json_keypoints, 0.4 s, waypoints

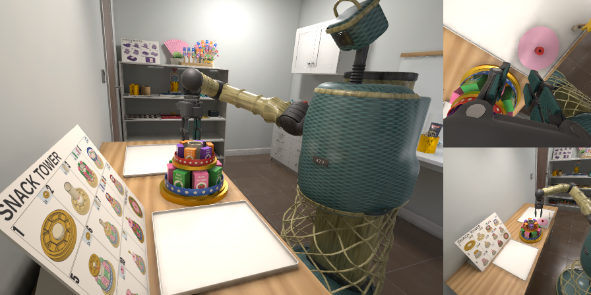R 524 -400 152, 1 0 -100, -100 4 -1, 39. Camera 1007 442 400, -58 -76 -29, -80 60 5
{"arm": {"points": [523.6, -399.7, 272.0, 553.9, -400.7, 152.2, 494.9, -398.5, 151.8]}}

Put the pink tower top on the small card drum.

{"arm": {"points": [471.8, -457.9, 206.5, 502.9, -459.0, 86.5, 440.9, -456.7, 86.5]}}
